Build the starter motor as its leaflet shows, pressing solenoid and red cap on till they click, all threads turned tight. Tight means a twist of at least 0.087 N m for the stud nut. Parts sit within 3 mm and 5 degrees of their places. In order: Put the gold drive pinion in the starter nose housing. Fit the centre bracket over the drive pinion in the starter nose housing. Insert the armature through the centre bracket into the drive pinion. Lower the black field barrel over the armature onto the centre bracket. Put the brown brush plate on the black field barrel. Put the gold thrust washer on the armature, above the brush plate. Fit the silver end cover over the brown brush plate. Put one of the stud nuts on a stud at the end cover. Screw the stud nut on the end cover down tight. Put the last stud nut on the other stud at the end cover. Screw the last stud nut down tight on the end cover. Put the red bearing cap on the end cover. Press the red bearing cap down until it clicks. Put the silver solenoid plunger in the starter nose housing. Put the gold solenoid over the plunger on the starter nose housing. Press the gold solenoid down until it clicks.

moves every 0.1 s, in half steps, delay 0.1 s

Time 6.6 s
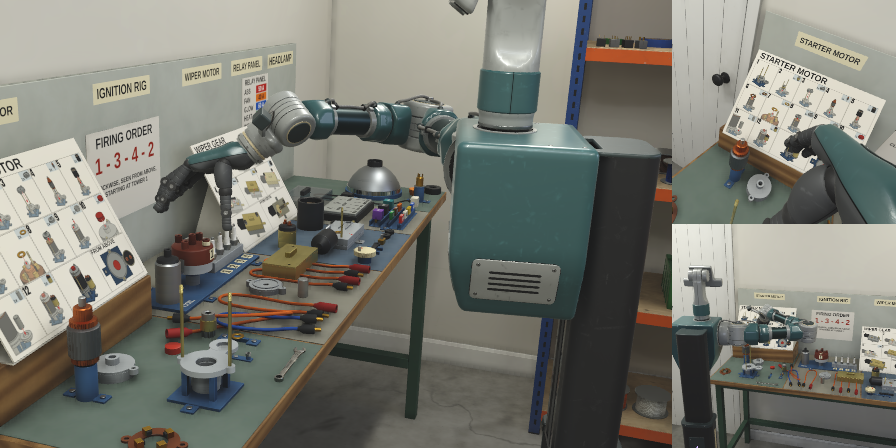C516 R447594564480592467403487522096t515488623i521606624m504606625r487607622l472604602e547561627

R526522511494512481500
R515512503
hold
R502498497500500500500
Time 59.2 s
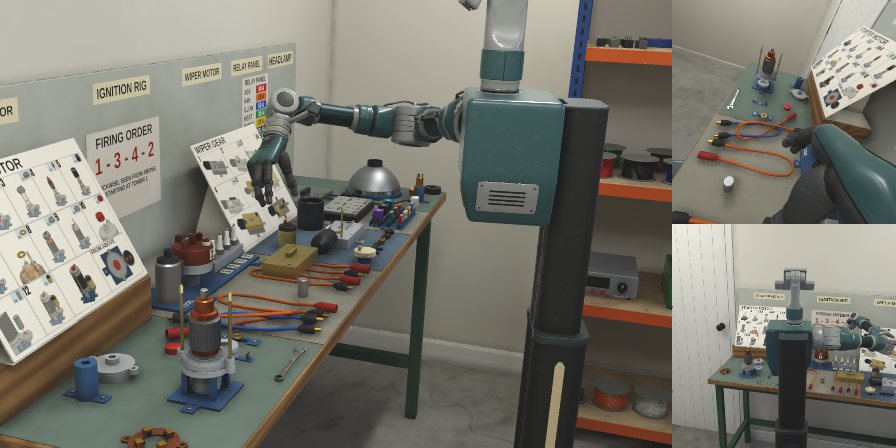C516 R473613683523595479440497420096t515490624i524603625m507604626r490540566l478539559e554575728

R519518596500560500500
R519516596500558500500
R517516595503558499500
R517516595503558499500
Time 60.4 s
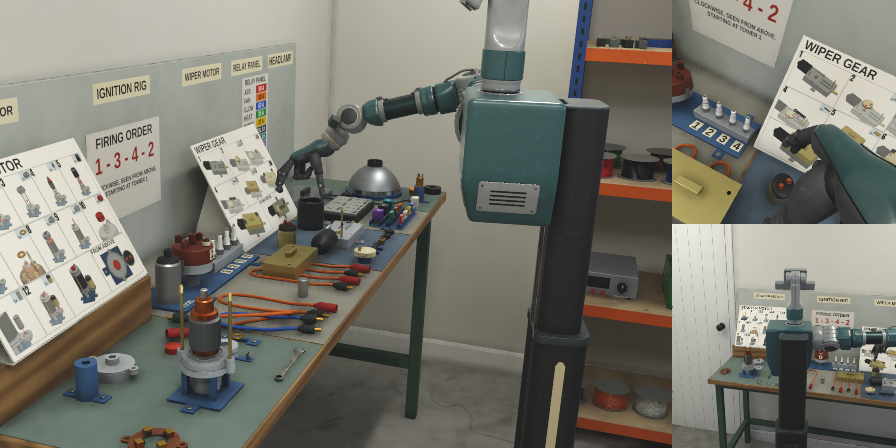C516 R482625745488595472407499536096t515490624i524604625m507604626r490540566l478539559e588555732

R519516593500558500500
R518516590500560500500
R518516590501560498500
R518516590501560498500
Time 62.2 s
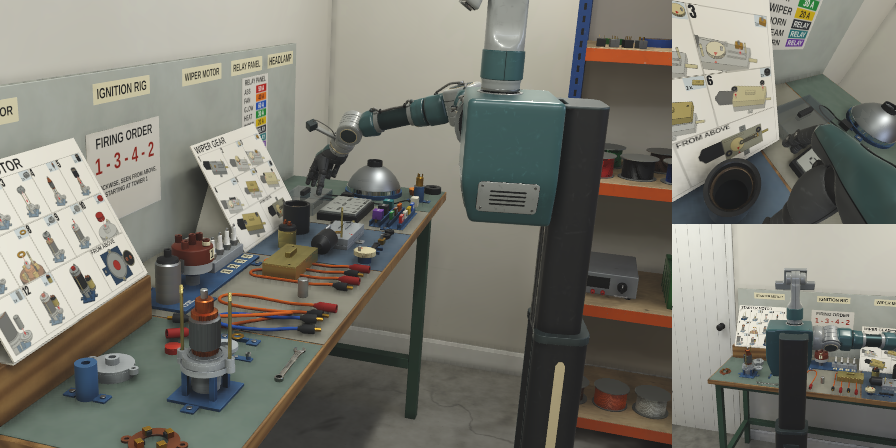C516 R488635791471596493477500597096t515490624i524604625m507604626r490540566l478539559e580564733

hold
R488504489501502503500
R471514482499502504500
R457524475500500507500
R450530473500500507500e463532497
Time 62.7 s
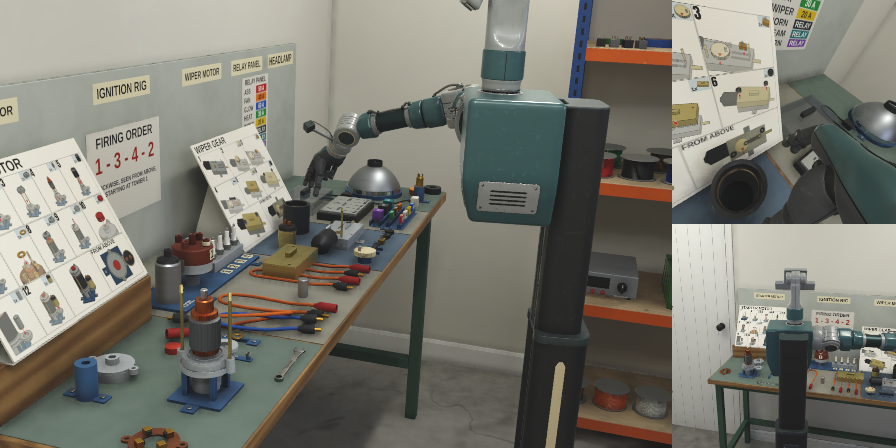C516 R484637789469595493478500597096t515490624i524604625m507604626r490540566l478539559e577568733

R461534476
R476534486501500503500
R493536493
R501528496
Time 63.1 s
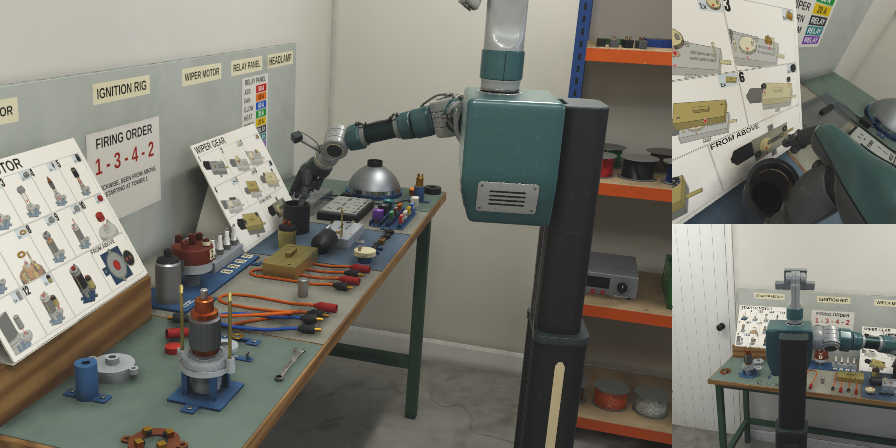C516 R476644785466594492477500597096t515490624i524604625m507604626r490540566l478539559e572573732

R502514497
hold
R502498497
hold
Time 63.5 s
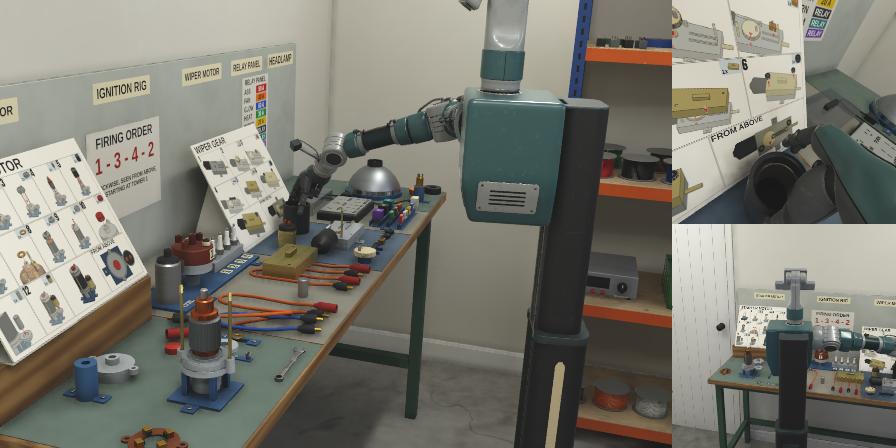C516 R476647785466594492477500597096t515490624i524604625m507604626r490540566l478539559e571574732

hold
hold
R504498498
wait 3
Rt500507501i500493501m500496500
hold
Rt500506500i500494500m500496499
Rt500504500i500496500m500496500
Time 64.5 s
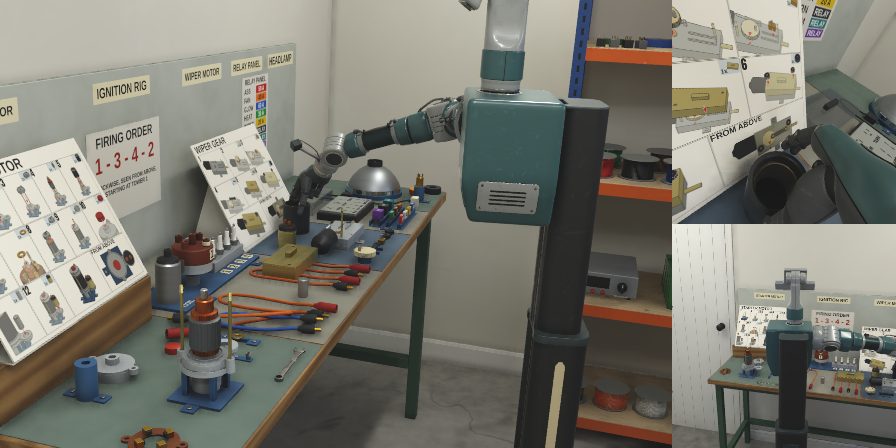C516 R476647785466594492477500597087t515497625i524596626m507600625r490540566l478539559e571574732

Rt500504500i500496500m500495500
Rt500505500i500496500m500495500
Rt500505500i500496500m500495500
Rt499500500i500496500m500495500
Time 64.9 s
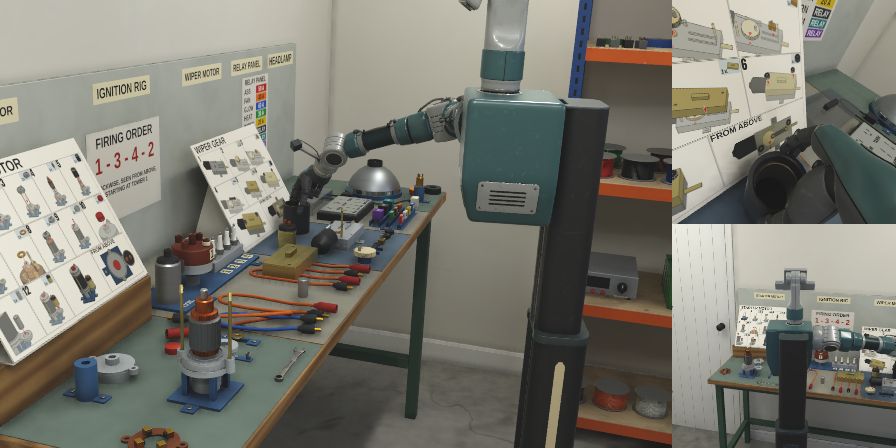C516 R476647785466594492477500597077t515500624i524591626m507594625r490540566l478539559e571574732

Rt500499500i500496500m500495500
Rt500499500i500496500m500495500
Ri500496500m500495500
Ri500496500m500495500
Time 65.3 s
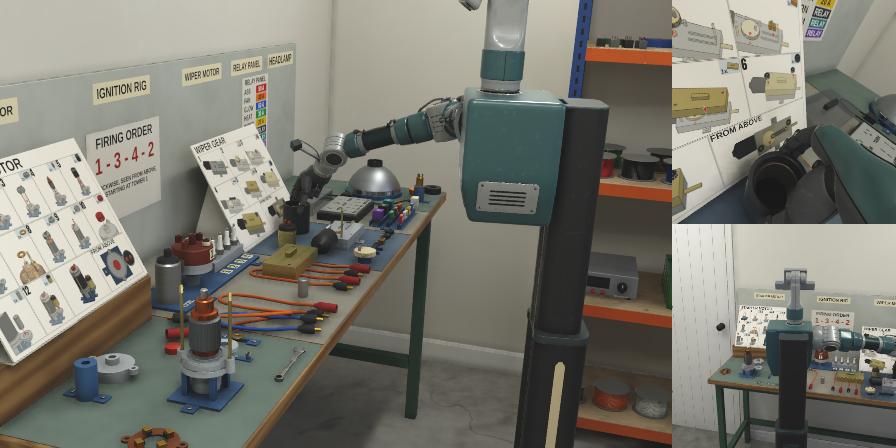C516 R476647785466594492477500597073t515499624i524587626m507586625r490540566l478539559e571574732

Ri500501500m500495500
Rt500508501i499498500m500497500
Rt501524500i499490499m500491498r500500498l501501498
Rt502537497i499483499m499484497r500500497
Rt502540495i499481498m499481496l501500497
Rt502540495i498480498m499480496r500500497l500500498
Rr500500497l500500498
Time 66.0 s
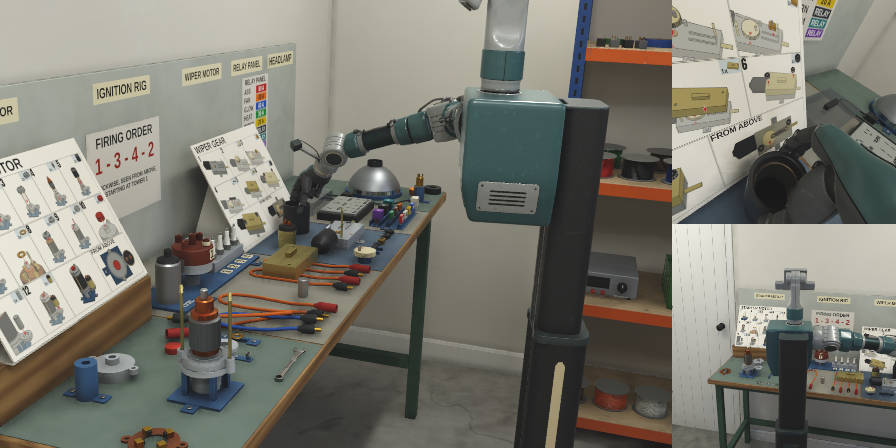C516 R476647785466594492477500597068t515503625i524586625m506586625r490540563l479539557e571574732

Rr500500497l500500498
Rr500500497l501501498
R504486498
R504464498t503540494r500501497l500501498
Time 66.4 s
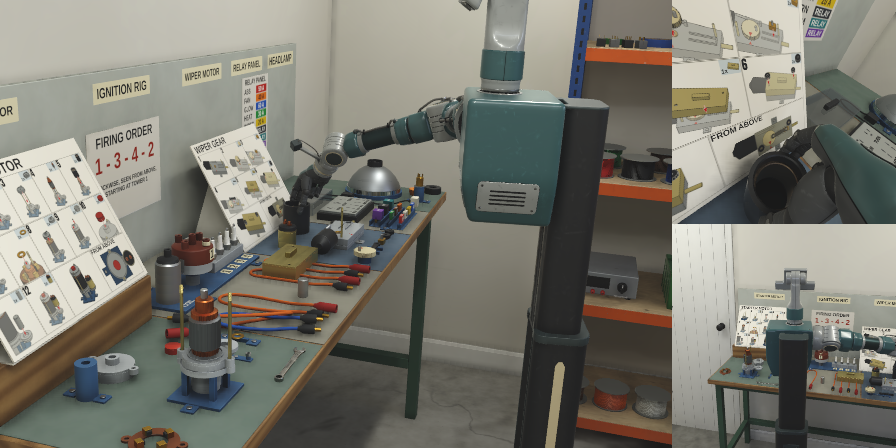C516 R476647785466594492477500597068t514502625i523586625m506586625r490540560l479540554e572573732

R503434492
R501404484
R501396460i499480498r499501498l500501498
R498414428499498502500
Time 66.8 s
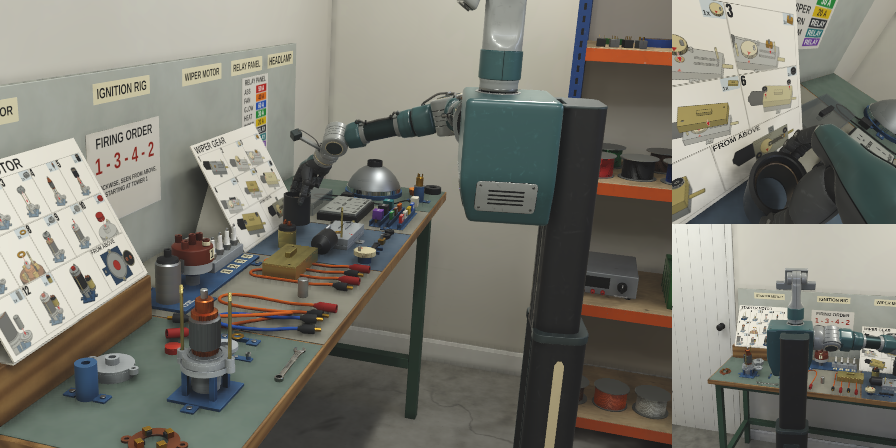C516 R476635784466594493477499597068t513503625i523586625m505586625r490541557l479541552e577567733

R495440402499496502500
R492456392500496500500t505539495r500502499
R491460389500494500500
R492460388
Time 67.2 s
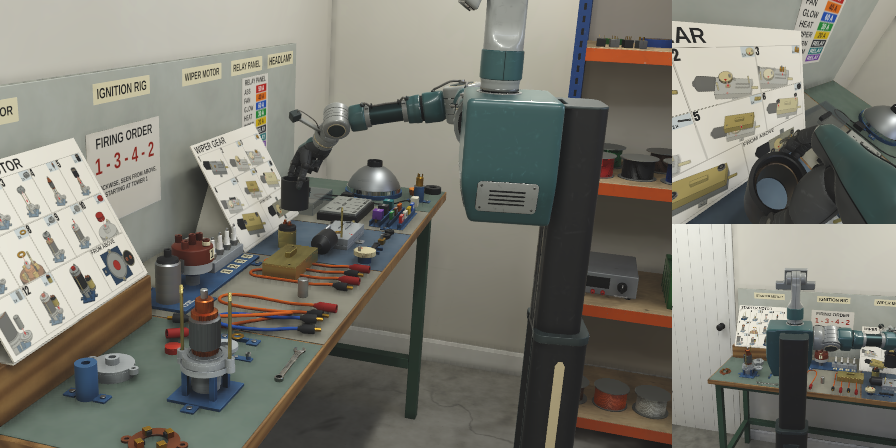C516 R475624764466594492475499597068t514503625i523586625m505586625r490543556l478542551e581562733

R492458388499496502500
R492460388500496500500
R492460388498494499500
R492460388498494499500
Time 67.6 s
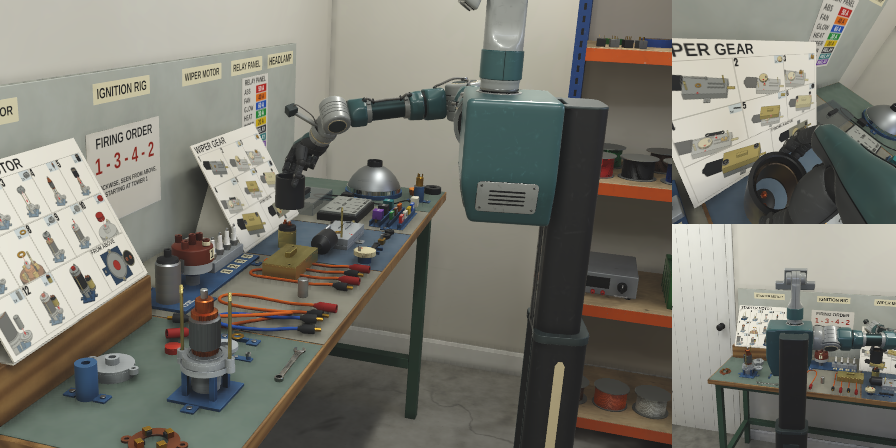C516 R473616741466594491473499596068t514503625i523586625m505586625r490543555l478542551e579563733

R493460391500494500500
R493460391
R492462388497496501500e452526496
R492460388499494502500e441526491
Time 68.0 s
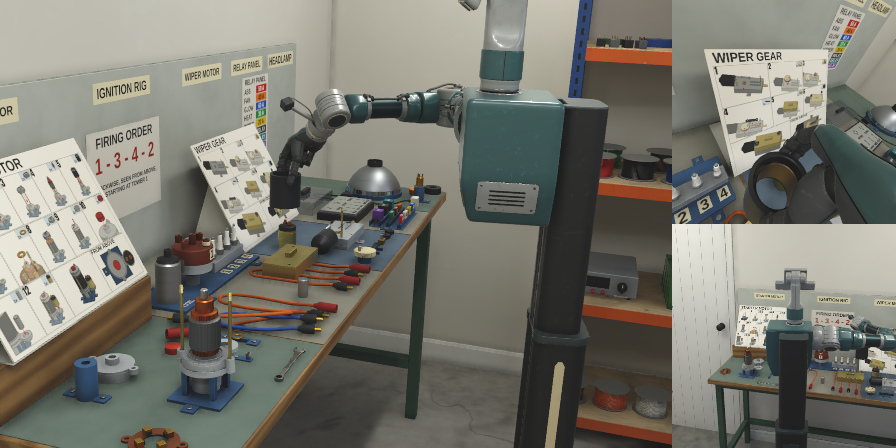C516 R471609718466593490470499595068t514503625i523586625m505586625r490543555l478542551e571568733

R492460388500494500500e435532489
R492460388e422534483
R492462388498496499500e414526477
R492462388500494500500
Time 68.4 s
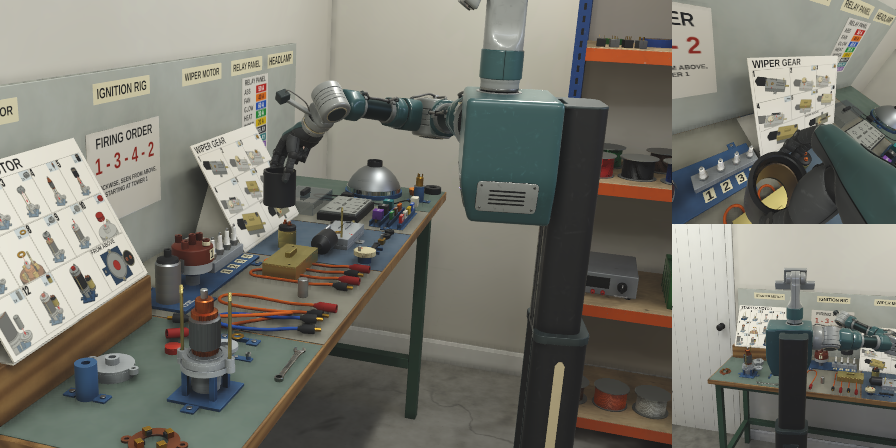C516 R470602695466593489467499594068t514502625i523586625m505586625r490543555l478542551e554575728

R494460389e404512463
R494460389498496499500e405488461
R493460391498496499500e412454466
R494462396498496499500e418426463
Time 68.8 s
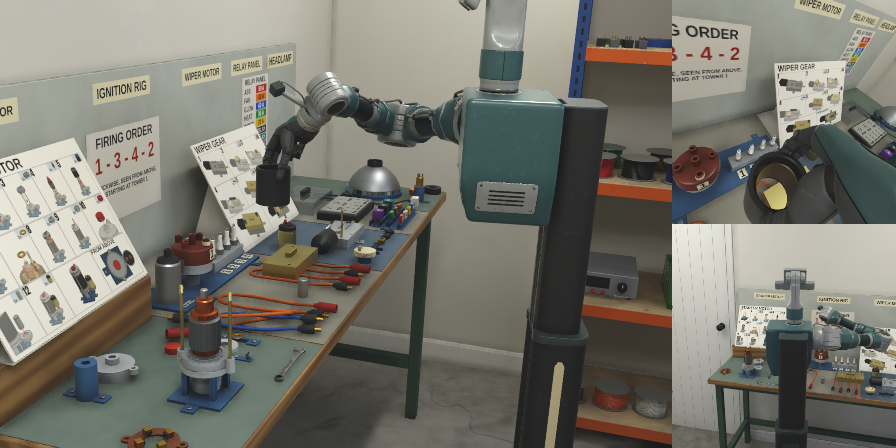C516 R468595672466593487464500593068t514502625i523586625m505585625r490543555l478542551e533573720

R496466415500496500500e436422466
R498472436e456434472
R501480460499498502500e477458484
R502486482e493482495
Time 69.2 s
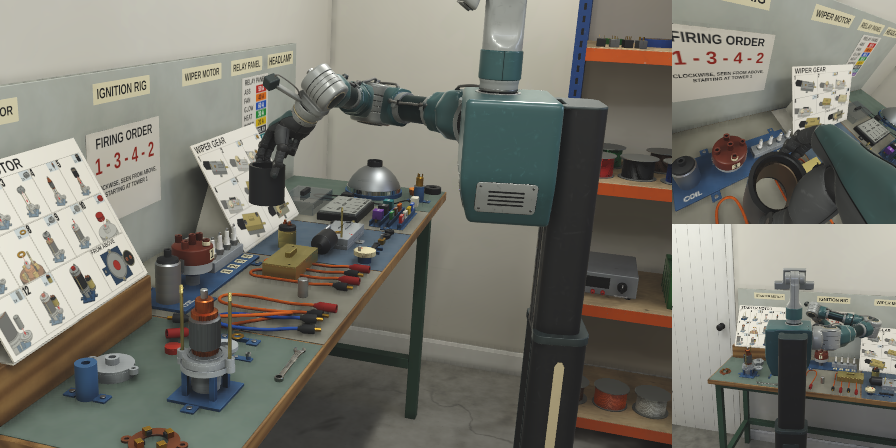C516 R467590655467593487462499592068t514502625i523586625m505585625r490543555l478542551e522560713

Re502498501
hold
hold
B500502500
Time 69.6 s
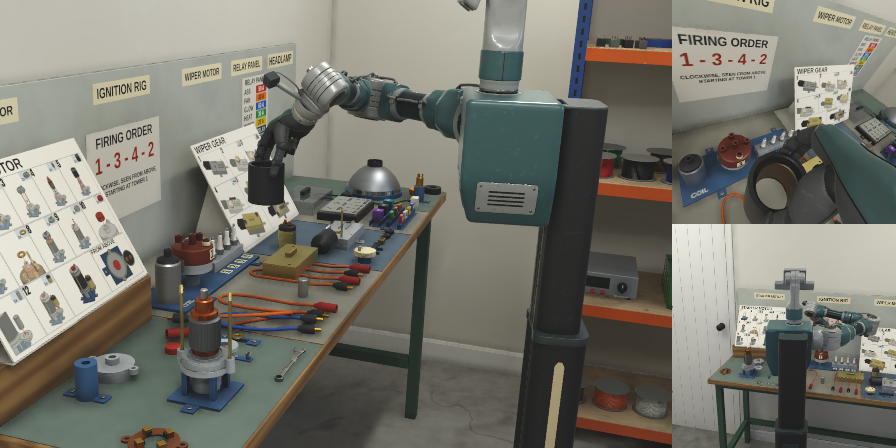C516 R467590655467593486461500592068t515502625i523586625m505585625r490543555l478542551e522560713

B500508500
B500518500
B501528500
B501538500
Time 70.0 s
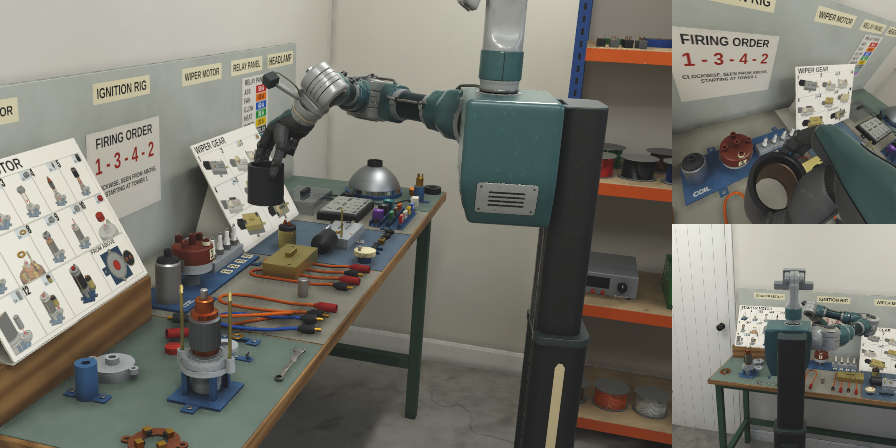C516 R466590651467593486461500592068t514502625i523586625m505585625r490543555l478542551e521560706

B501546500
B501553500
B501559500
B501564500
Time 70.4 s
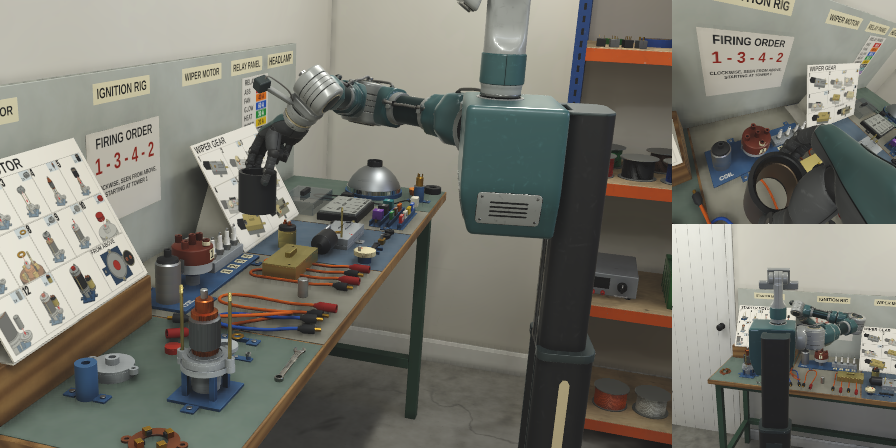C516 R463590630467593486461499592068t514502625i523586625m505585625r490543555l478542551e518560685

B502567500
Rt503539495m501480496 B502569500
B502571500
B501571499
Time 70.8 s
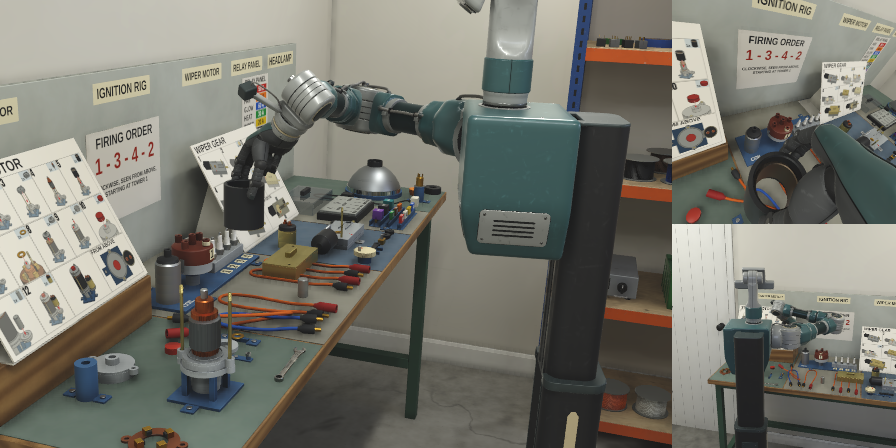C516 R459590602467593486461500592068t514502625i523586625m506586626r490543555l478542551e514560656

B502570499
B502567500
B501563500
B501557500
